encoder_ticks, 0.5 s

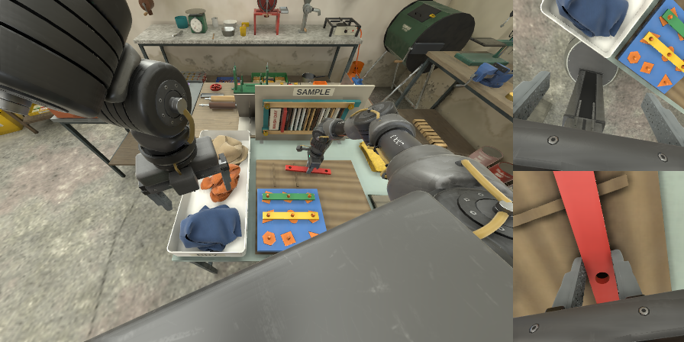R joints 71 42 -124 53 -41 14 -130, 532 -505 29, 2 3 -100, 89 -46 0, 31. L joints 125 4 -87 128 -70 30 -139, 317 19 480, 0 0 -100, 0 -100 0, 110. Torso joints 902. Camera 118 -28 788, 54 -22 -81, -38 -93 0
2854,2522,635,2656,1584,2212,570,31,3474,2090,1057,3505,1250,2391,464,110,902

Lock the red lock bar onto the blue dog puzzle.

2947,2610,667,2851,1501,2120,688,25,3474,2090,1057,3506,1251,2391,465,110,902
